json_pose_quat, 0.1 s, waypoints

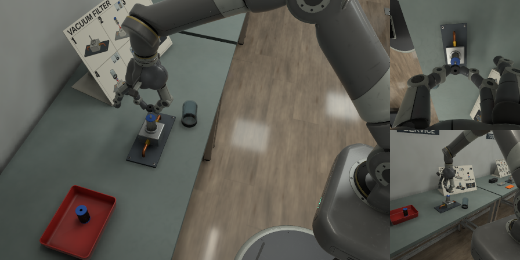R 699 1 164, -1 0 -100, 99 13 -1, 18, tips 0 -21 176, 30 95 176, 0 21 178, -30 95 176. Camera 277 574 936, 26 -57 -78, -88 -48 5
{"arm": {"position": [0.699, 0.001, 0.164], "rotation": [0.003, -0.661, -0.751, 0.001], "gripper": 0.018, "thumb": [0.000, -0.021, 0.176], "index": [0.030, 0.095, 0.176], "middle": [0.000, 0.021, 0.178], "ring": [-0.030, 0.095, 0.176]}}

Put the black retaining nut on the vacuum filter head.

{"arm": {"position": [0.702, 0.000, 0.154], "rotation": [-0.001, -0.644, -0.765, 0.000], "gripper": 0.004, "thumb": [0.000, -0.011, 0.173], "middle": [0.000, 0.006, 0.173]}}
